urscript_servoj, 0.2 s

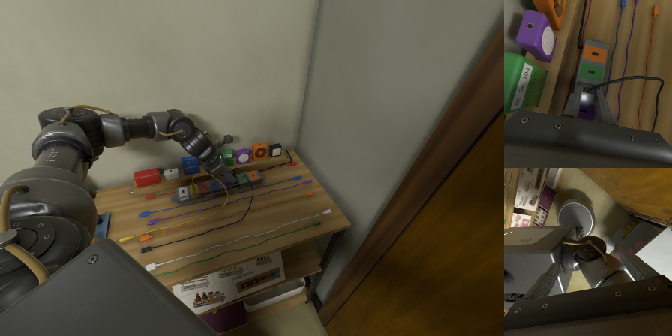R joints 24 145 48 129 -70 96 156, 136 -266 547, -12 8 -99, 18 -98 -10, 110. L joints 73 67 -90 91 -46 1 75, 570 444 48, 40 -30 -87, -60 -80 0, 25. Torso joints 706. Base. Head 34 42. Camera 119 47 629, 62 42 -67, 56 -83 0
servoj([0.4174, 2.5387, 0.8363, 2.2516, -1.2254, 1.6783, 2.7184]) # right
rq_move(0) # right
servoj([1.2823, 1.1619, -1.5701, 1.5850, -0.8046, 0.0136, 1.3085]) # left
rq_move(197) # left
set_torso([0.706])
set_base([0.000, 0.000, 0.0000])
set_head([0.5951, 0.7328])

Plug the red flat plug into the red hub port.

servoj([0.4192, 2.5386, 0.8352, 2.2522, -1.2268, 1.6789, 2.7163]) # right
servoj([1.3082, 1.1804, -1.5581, 1.6108, -0.8399, 0.0163, 1.3215]) # left
set_base([0.000, 0.000, 0.0002])
